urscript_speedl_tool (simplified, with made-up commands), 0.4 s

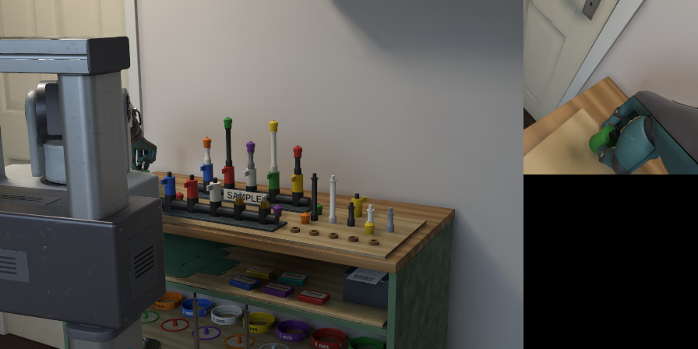R -400 496 2181, 0 100 0, 34 0 94, 22, tips 14 27 122, 24 64 123, 6 64 123, -8 29 69, -16 30 60. Base. Camera 1384, 0 23 97, 100 1 0

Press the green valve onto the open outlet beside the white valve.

speedl(in_tool([-0.003, -0.001, -0.019, 0.00, 0.00, 0.00]), a=5)
rq_move(236)
set_thumb([0.000, 0.000, 0.000])
set_index([0.000, 0.000, 0.000])
set_middle([0.000, 0.000, 0.000])
set_ring([0.000, -0.001, -0.004])
set_little([0.000, 0.000, 0.000])
set_base([0.000, 0.000, 0.000])
